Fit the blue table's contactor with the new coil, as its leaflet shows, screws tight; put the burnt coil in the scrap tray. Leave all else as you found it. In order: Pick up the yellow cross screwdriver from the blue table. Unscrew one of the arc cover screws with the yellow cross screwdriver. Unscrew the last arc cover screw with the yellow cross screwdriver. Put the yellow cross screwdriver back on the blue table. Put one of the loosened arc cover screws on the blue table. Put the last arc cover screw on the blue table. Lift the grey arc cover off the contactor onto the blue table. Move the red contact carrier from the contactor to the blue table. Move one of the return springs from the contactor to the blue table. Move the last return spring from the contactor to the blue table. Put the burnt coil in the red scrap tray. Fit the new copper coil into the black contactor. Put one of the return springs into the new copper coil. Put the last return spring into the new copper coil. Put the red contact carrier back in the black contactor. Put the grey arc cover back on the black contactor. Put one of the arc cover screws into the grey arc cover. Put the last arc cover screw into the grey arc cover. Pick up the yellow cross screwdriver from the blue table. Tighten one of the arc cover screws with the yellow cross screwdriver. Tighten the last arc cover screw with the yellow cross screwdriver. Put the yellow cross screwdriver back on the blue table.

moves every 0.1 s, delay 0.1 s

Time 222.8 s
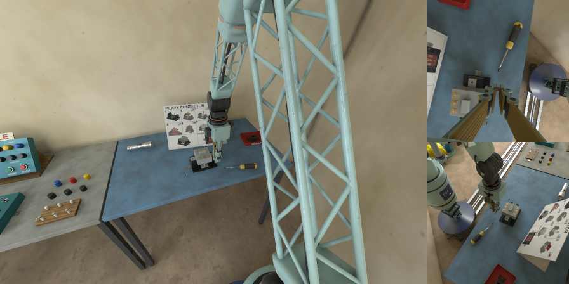C538 R503649413500600500531500405007e520469346 E480538

R488481539
R490493533
R493506524
R496520514
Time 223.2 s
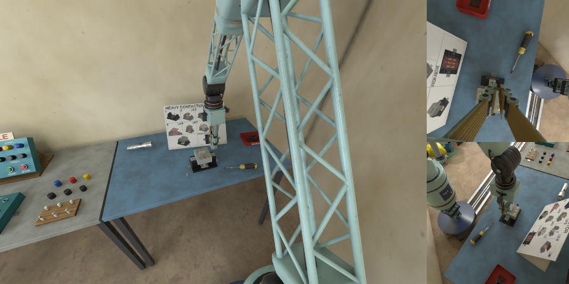C538 R499642428500600499531498405007e518473351 E480538

R498529506
R499527502
R500519501
R501509499
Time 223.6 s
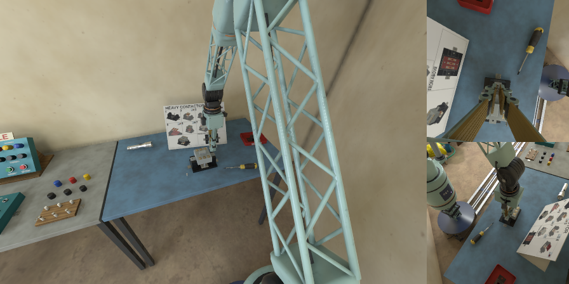C538 R498653431500600499531499405007e516478358 E480538

hold
hold
hold
R500502501
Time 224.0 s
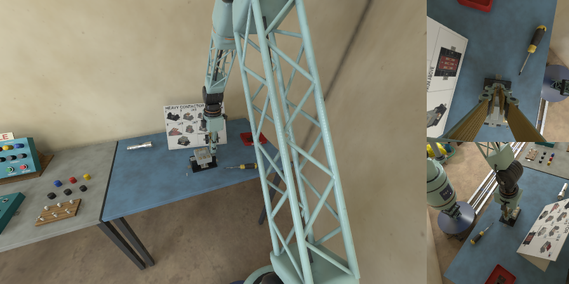C538 R498654431500600500531500405007e516478358 E480538

R499504501
R499507501
R500508500
R501507500
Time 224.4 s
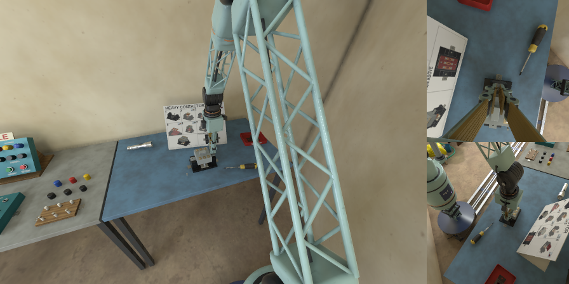C538 R498656431500600500531500405007e516480360 E480538

R500506500
R500504500
R500503500
hold
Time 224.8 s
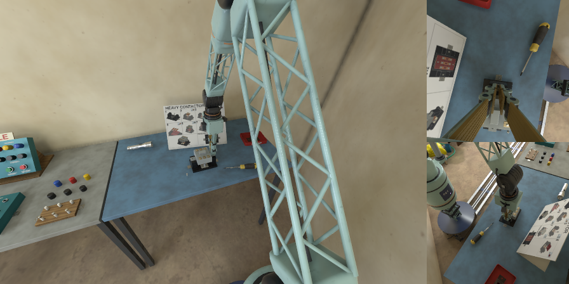C538 R498659431500600500531500405007e516481361 E480538

hold
hold
R500501500500500500510
R500501500500500500505
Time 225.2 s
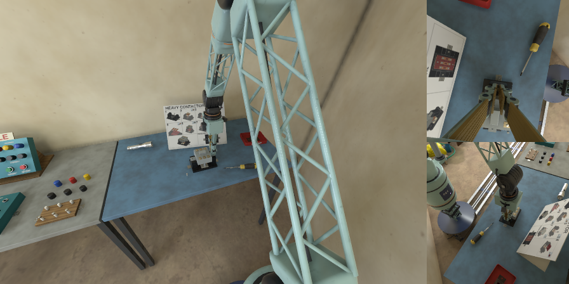C538 R498659431500600500531500405007e516481361 E480538

hold
hold
hold
hold
R500494500
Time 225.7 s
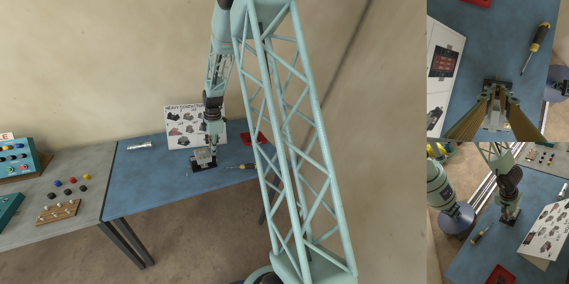C538 R498659431500600500531500405012e516481361 E480538

R499488500
R498479499
R496474497500500500506
R490473491
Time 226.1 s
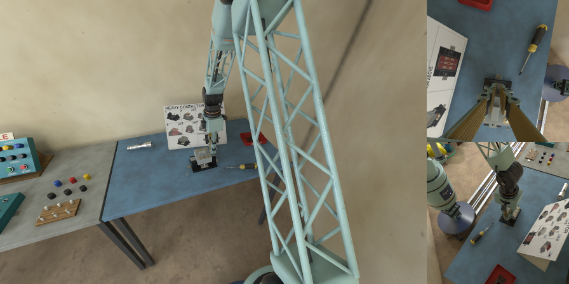C538 R497651430500600500531500405012e516477355 E480538

R482480485
R471489478
R463496471
R457502466
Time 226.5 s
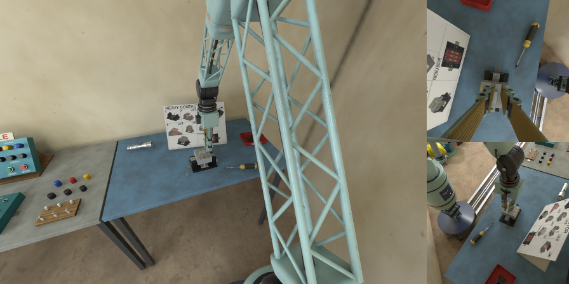C538 R487645423500600501531501405018e511472347 E480538

R455505463
R457509465
R462513469
R470519476
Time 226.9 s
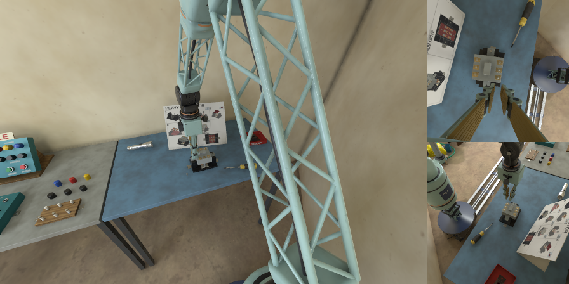C538 R468648408501600501531501405018e499471341 E480538

R479525483
R489531491
R496534497
R499530500
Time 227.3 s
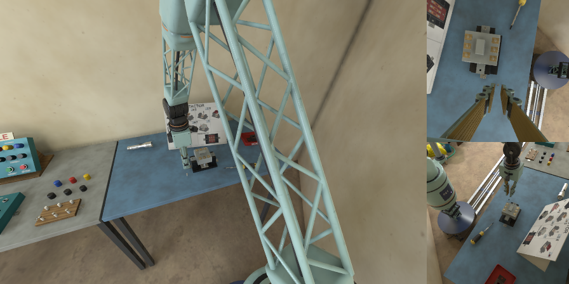C538 R460659401501600500531500405018e491477346 E480538

R500522500
R501510499
R500503500
hold
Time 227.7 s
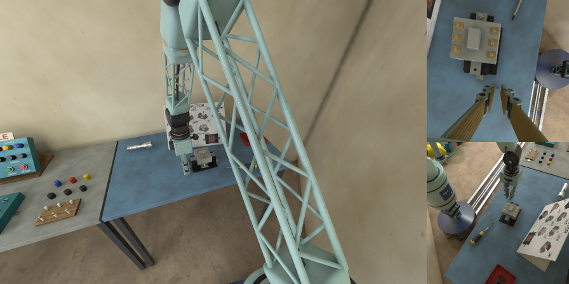C538 R460667401500600500531500405018e490481350 E480538

hold
hold
hold
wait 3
R500507500
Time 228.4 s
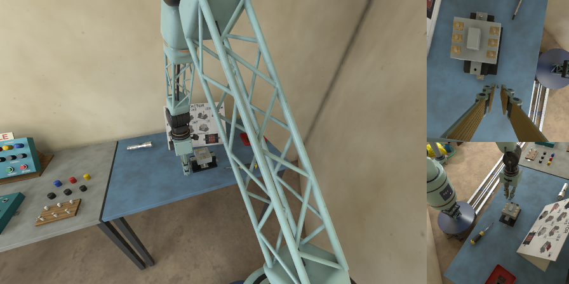C538 R460667401500600500531500405018e490481350 E480538

R500514500
R500513501
R500506500
R500502500
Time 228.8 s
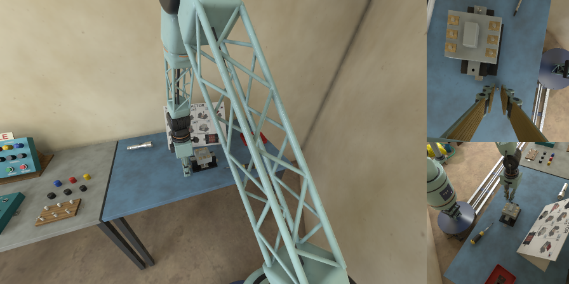C538 R460672401500600500531500405018e488483353 E480538

hold
hold
R501500499500500500482
R500500500
